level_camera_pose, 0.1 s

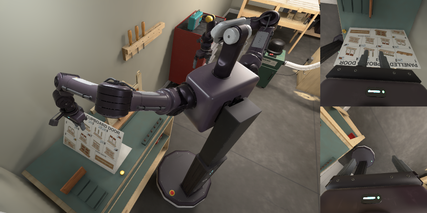R 338 720 1029, 0 100 0, 87 0 50, 110. L -365 715 458, 0 100 1, -87 0 50, 31. Base. Camera 1050, 4 76 64, 100 -5 0
R584680507500600500587500550110 L409679364500600501413500550031 B500500500

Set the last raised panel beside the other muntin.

L405684354500600500413500550031
